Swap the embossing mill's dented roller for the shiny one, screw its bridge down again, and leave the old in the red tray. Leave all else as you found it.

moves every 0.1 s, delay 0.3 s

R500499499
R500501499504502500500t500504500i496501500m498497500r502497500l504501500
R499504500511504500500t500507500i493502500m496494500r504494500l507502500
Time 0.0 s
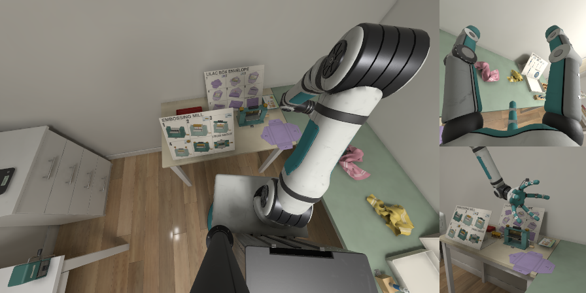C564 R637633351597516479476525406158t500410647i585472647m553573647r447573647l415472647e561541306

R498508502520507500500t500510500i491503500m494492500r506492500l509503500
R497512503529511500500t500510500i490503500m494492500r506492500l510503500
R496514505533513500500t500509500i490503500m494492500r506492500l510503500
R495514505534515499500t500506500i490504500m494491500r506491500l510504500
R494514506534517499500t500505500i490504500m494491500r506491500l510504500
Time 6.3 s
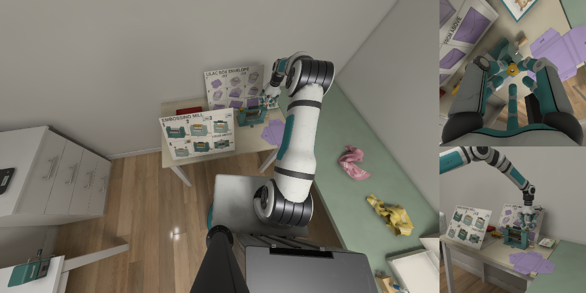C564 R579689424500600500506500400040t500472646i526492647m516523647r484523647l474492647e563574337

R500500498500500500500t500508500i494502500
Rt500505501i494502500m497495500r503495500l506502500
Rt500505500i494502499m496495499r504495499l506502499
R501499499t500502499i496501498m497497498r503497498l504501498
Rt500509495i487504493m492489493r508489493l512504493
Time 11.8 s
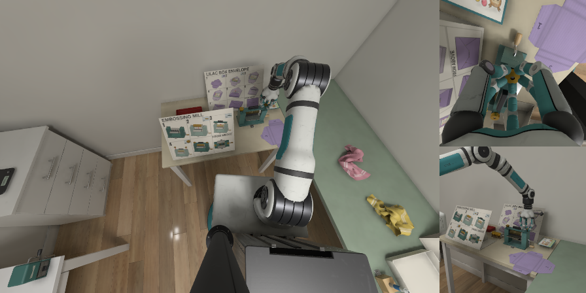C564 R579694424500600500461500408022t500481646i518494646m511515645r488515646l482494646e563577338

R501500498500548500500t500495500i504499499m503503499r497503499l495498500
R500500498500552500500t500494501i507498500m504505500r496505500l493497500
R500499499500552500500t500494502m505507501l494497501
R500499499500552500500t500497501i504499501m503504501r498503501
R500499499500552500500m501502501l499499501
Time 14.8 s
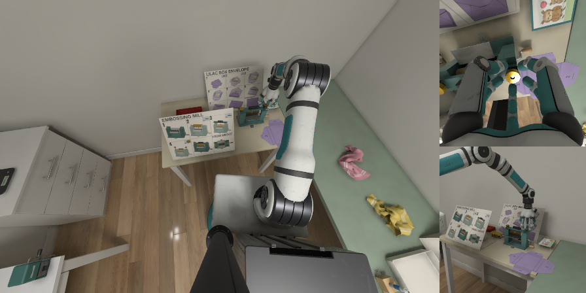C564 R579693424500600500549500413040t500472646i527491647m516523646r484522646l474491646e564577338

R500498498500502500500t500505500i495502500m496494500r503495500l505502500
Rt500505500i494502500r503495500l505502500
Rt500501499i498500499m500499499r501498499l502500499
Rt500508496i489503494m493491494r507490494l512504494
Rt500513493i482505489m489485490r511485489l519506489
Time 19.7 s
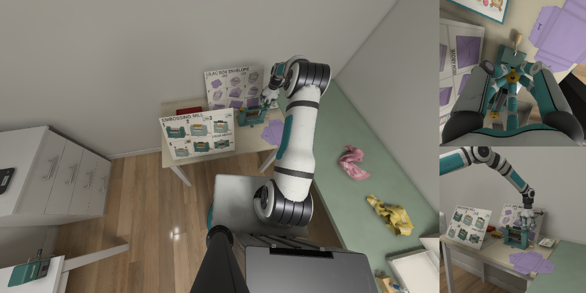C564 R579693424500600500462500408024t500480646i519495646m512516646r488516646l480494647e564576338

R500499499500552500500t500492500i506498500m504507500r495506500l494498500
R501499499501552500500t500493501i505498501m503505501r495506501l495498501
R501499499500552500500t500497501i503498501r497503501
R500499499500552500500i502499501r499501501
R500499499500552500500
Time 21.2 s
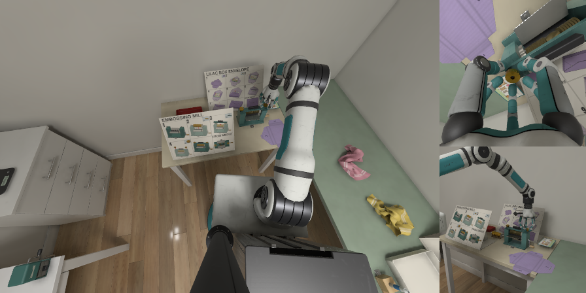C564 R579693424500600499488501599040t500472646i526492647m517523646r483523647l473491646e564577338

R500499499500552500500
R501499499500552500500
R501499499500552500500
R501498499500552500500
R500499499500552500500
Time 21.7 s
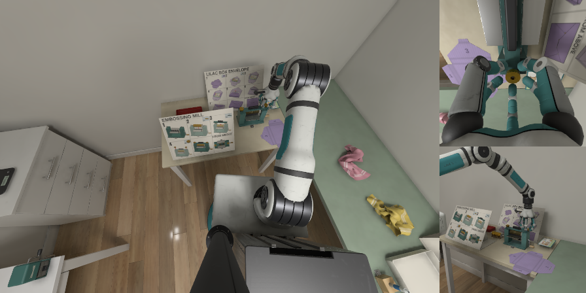C564 R579693424500600500577500564040t500472646i526492647m517523646r483523647l473491646e564577338

R500499499501552500500
R500499499501552500500
R500499499500552500500
R500499498500552500500
R501499499500552500500
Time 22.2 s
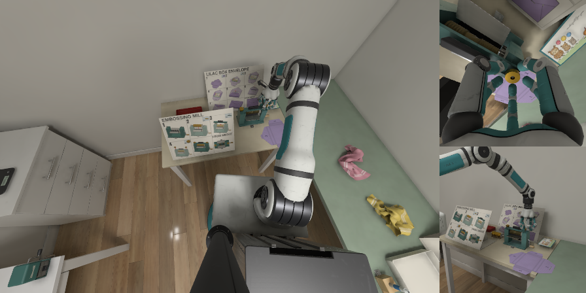C564 R579693424500600500598500481040t500472646i526492647m517523646r483523647l473491646e564577338

R501499499500552500500
R500499498500546500500t500502500i498500500m499499500r502498500l502501500
R500499499500527500500t500506500i494501500m497496500r504495500l505502500
Rt500509500i491503500m495493500r506493500l508503500
R501499499500501500500t500505500i495502500m496495500r503496500l505501500
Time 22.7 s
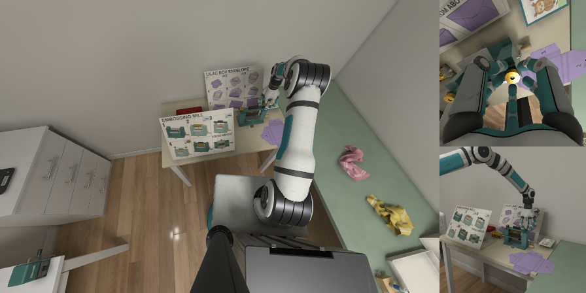C564 R579693424500600500538500407040t500472646i526492647m517523646r483523647l473491646e564577338

Rt500505500i495502500m497496500r503495500l505501500
Rt500501499i498501499m499499499r501498499l501500499
Rt500507496i490503495m495493495r507491494l509503495
R500499499500494500500t500513493i483505490m490486490r511485489l517506490
R500499499500474500500t500516491i479507487m488483488r514482486l521507487
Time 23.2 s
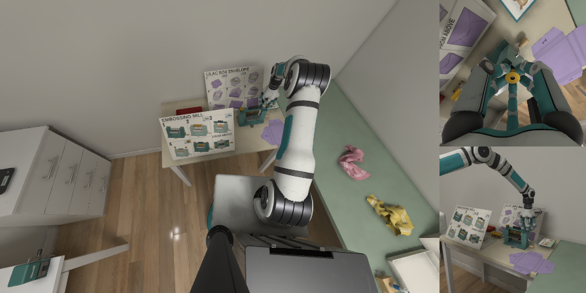C564 R579693424500600500505500400026t500479647i519494647m512517647r488517647l480493647e564577338

R500498499501456500500l519507488
R500498498501450500500r512482488l518506489
R501498498500449500500m490484489
R501498499499449500500
R500498499500449500500l518507489
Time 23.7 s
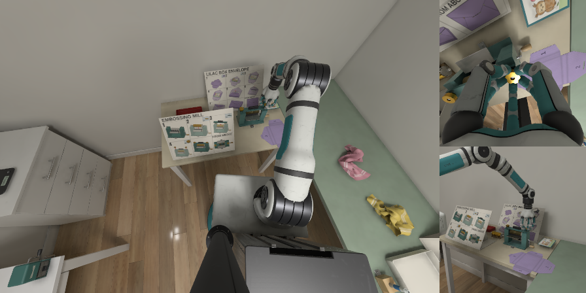C564 R579694424500600501548501412022t500481646i517495646m510516645r489516646l483494645e564577338

R500498498500449500500
R501498498500448500500
R501498499500448500500
R501498499500449500500
R501498499500449500500i480505488m491483490l518508489
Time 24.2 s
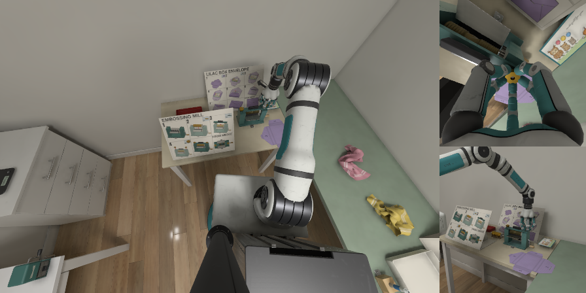C564 R579694424500600500599500490022t500481646i517495646m510516645r489515646l483494645e563577338

R501498499500449500500
R501498499500449500500
R501498499500449500500
R501498499500449500500
R501498499500448500500
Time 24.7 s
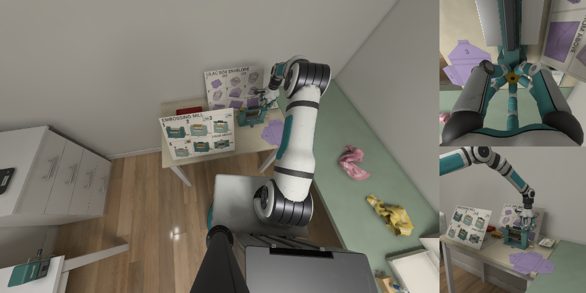C564 R579694424500600500571500570021t500481646i517494646m511515645r489515646l483494645e564577338

R501498499500448500500
R501498499500449500500
R501498499500449500500
R501498499500449500500
R501498499500449500500i480507487r511482487l518506489
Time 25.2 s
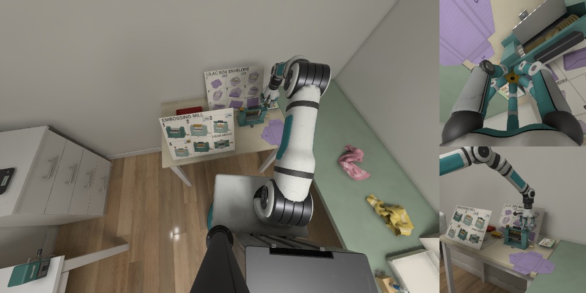C564 R579693424500600500482500598022t500481646i517494646m511515645r490515646l483494645e564577338

R501498499500449500500
R501498499500449500500
R500498499500448500500
R500498499501448500500
R501498499501449500500
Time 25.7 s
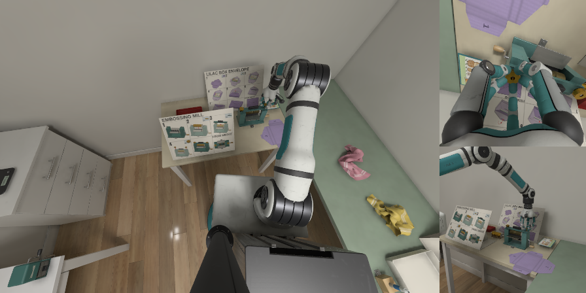C564 R579693424500600499409500541022t500481646i517494646m511515645r490515646l483494645e564577338

R501498499500449500500
R500498499500449500500
R500498499501449500500
R500498499501455500500t500510495i487504493m494489494r507488493l512504494
R500498499500473500500t500502499i497501499m499497499r502497499l503501499
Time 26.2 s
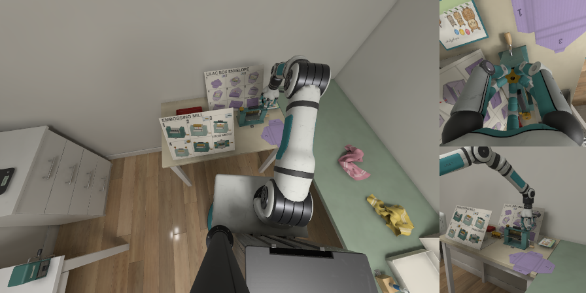C564 R579693424500600500420500440022t500481646i517495646m511515645r489515646l483494645e564577338

Rt500499500i501500500m500501500r500501500l499500500
hold
R501499499500508500500t500500499i500500499m500500499r500500499l499500499
R501499499500527500500t500499499i500500499m501500499r499500499
R500499499500544500500t500496499i503499499m502502499r498502499l497499499
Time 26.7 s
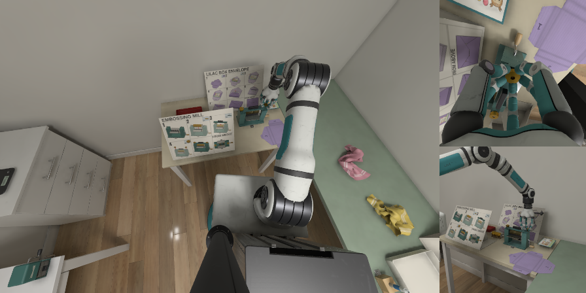C564 R579693424500600500462500408025t500479646i519494647m512517646r489517647l481493646e563576338

R500499499500551500500t500493501i508498500m504506501r495505500l493498501
R500499498500552500500i509497500l493498501
R501499498500553500500i506498501m503504501
R501499499500553500500i502499501l498499501
R500499499500552500500
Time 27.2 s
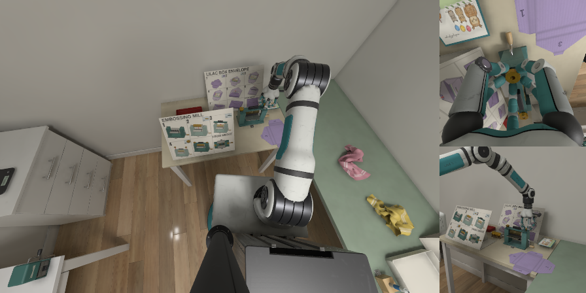C564 R579693424500600500418500443031t500476646i522493646m513519645r487519646l478493645e563577338

R500499499500552500500
R500499499500552500500
R501499499500552500500
R501499499500552500500
R501499499500552500500
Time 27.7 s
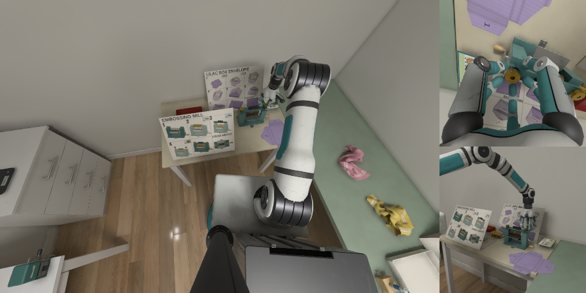C564 R579693424500600500412500547040t500472647i527491647m516523646r483523646l473491647e564577338

R500499499500552500500
R500499499500552500500
R500499499500552500500
R501499499500552500500
R501499498500552500500
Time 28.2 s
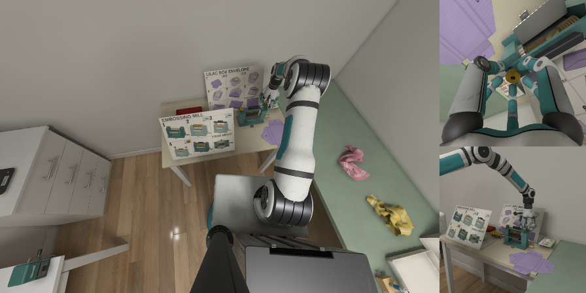C564 R579693424500600500490500600040t500472647i527491647m516523646r483523646l473491647e564577338

R500499498500552500500
R500499499500552500500
R500499499501552500500
R501499499501552500500
R501498499500552500500
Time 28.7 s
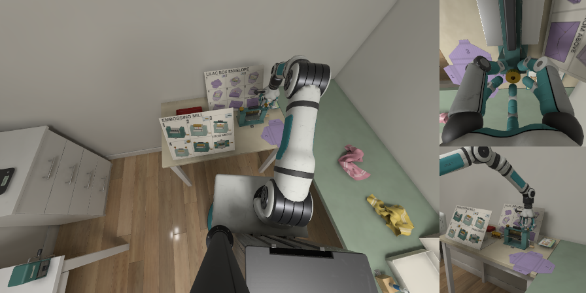C564 R579693424500600499571501570040t500472647i527491647m516523646r483523646l473491647e564577338

R500499499500552500500
R500499499500552500500
R500499499500552500500
R501499499500552500500
R501499499500552500500
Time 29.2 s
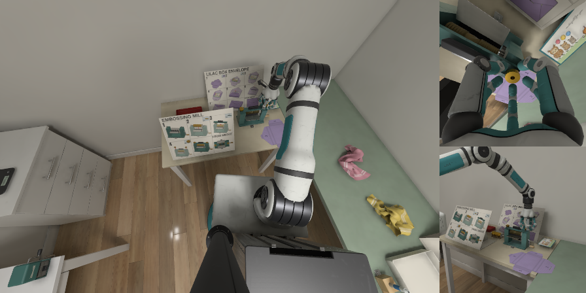C564 R579693424500600500598500479040t500472647i527491647m516523646r483523646l473491647e564577338

R500499499500552500500
R500499498500551500500t500501500i499500500l501501500
R500499499501535500500t500505500i495502500m498497500r502497500l504502500
R501499499501515500500t500508500i492503500m496494500r504494500l508503500
Rt500505500i495502500m494492500r506492500l505501500
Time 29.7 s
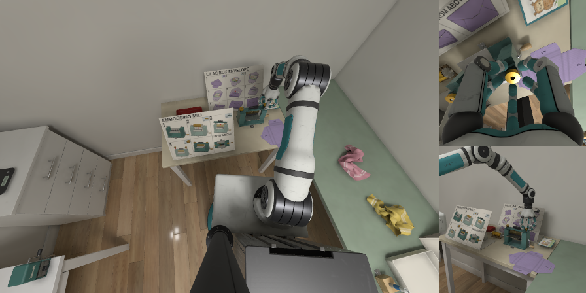C564 R579693424500600500527500404040t500472647i527491647m516523646r483523646l473491647e564577338

Rt500505500i494502500m497496500r503496500l505502500
Rt500504500i495501500m497496500r503496500l505501500
Rt500503499i495502498m498497498r503497498l505502498
R500499499500499500500t500507495i489503493m494492494r507491493l511504493
R500499499500483500500t500510494i486505491m492489492r509488491l515505491
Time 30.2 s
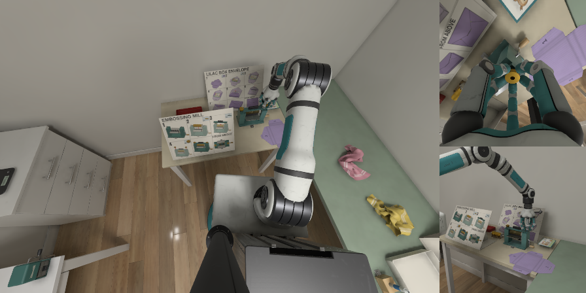C564 R579693424500600501504501400025t500479647i521493647m512516647r488517647l479493647e564576338

R500498499500462500500
R500497499500451500500t500510495i485505491m492489492r509488492l515504491
R501498499500449500500t500511494i483505490m491487491r511486491l517505490
R501498499500449500500t500513493i481505488m489485489r512485489l519506488
R500497499500448500500i480506488r513484488l520506488
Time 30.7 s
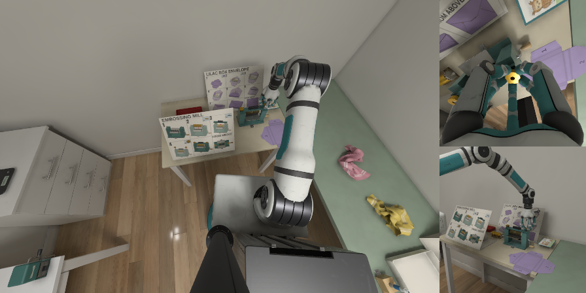C564 R579693424500600500541500409021t500482646i518495646m511515645r488515646l482494646e564576338

R500497499500448500500t500513492
R501497499501449500500
R501497498501449500500
R501497499500449500500
R501497499499449500500
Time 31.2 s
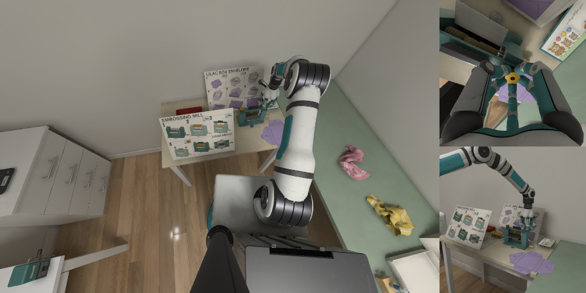C564 R579693424500600500598500483021t500482645i518495646m511515645r488515645l482494646e564577338

R501497499500449500500
R501497499500448500500
R501497499500448500500
R501497499500449500500
R501497499500449500500
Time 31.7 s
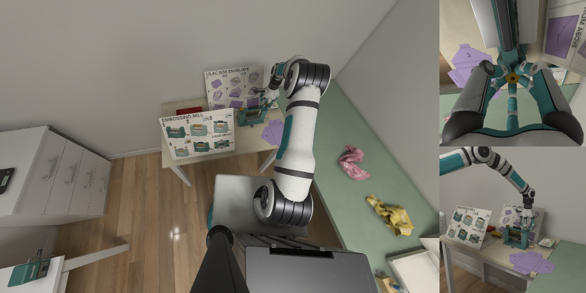C564 R579693424500600500577500564021t500482645i518495646m511515645r489515645l482494646e564577338

R501497499500449500500
R501497499500449500500
R501497499500449500500t500513493i480505487r513485488
R501497499500449500500
R501497499500449500500
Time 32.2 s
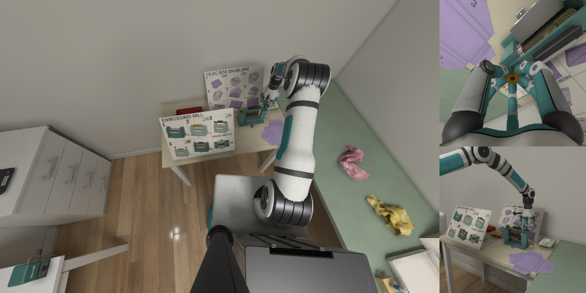C564 R579693424500600500481501598021t500482645i518495646m511515645r489515645l482495646e564577338

R501497499500448500500
R501497499500448500500
R501497499500449500500
R501497499500449500500
R500497499500449500500
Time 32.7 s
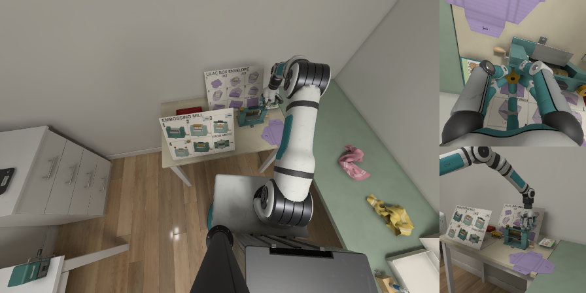C564 R579693424500600500408501539021t500482645i518494646m511515645r489515645l482495646e563577338

R500497499500449500500
R501497499500449500500
R501497499500449500500
R501497499500450500500t500511494i483505490m490487491r512487490l517504490
R501497499500465500500t500505498i493502497m496495497r505495497l508502497
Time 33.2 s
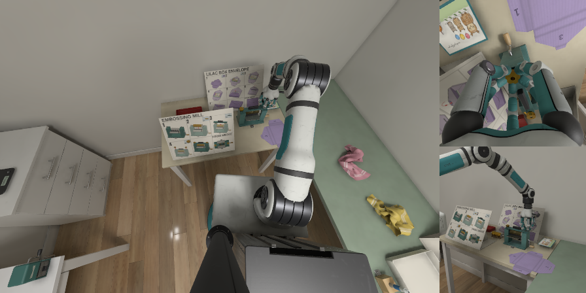C564 R579693424500600500416500446021t500482645i518494646m511515645r489515645l482495646e563576338

R500497499500485500500t500499500i501500500m501500500r500500501l500500501
Rr500501500l499500500
R501498498500502500500m500500499r500500499
R501499498500519500500t500499500i500500499m500500499r500500499l499500499
R500500499500539500500t500498499i502499499m501502499r499501499l498499499
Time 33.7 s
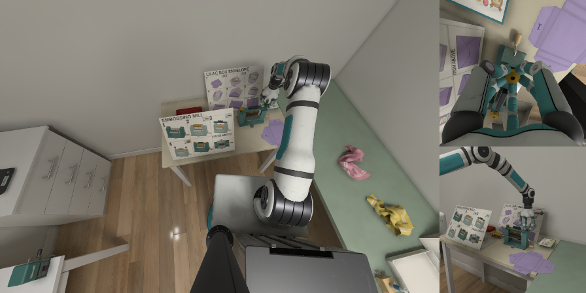C564 R579693424501600500462500408024t500481646i520494646m512516646r488516647l481494647e563576338

R500500499500550500500t500493500i506498500m503505500r497505500l495497499
R500499499500552500500m504507501r496505501l494497500
R500499498501552500500t500495501i505498501r497504501
R501499498501552500500m502503501
R501499499500551500500t500499501r499501500
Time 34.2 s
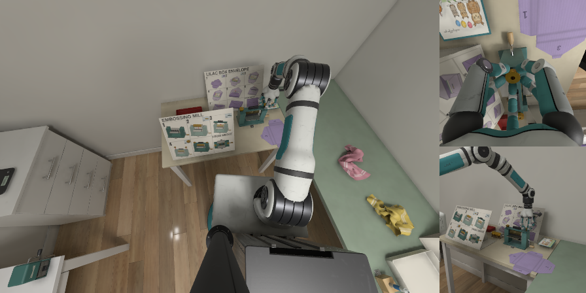C564 R579693424501600500417500445032t500476645i523493645m514519645r486519646l477493646e563576338

R500499499500551500500
R500500499500552500500
R500499499500552500500
R501499499500552501500
R501498499500550500500t500501500r501500500
